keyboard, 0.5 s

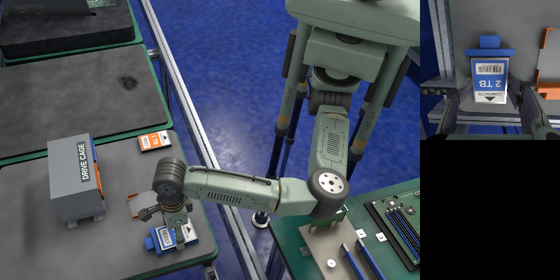R -85 956 524, 0 100 0, -35 0 94, 69. Base. Camera 1783, 1 74 67, 100 -1 0

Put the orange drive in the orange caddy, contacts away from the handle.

> z12
